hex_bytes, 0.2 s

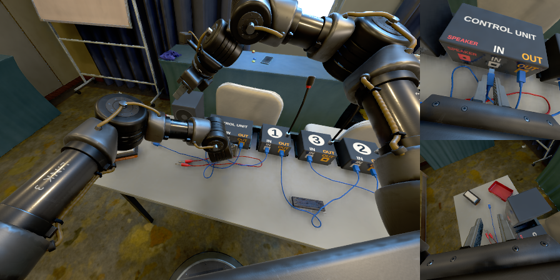R -95 284 464, -60 75 27, 41 0 91, 33. L 67 561 464, 16 72 67, 97 0 -24, 15. Base. Head -9 48. Camera 611, 0 74 67, 100 0 0

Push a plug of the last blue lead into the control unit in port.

91C7B38C987280F777B3E800800800800800800FFF800800800800800
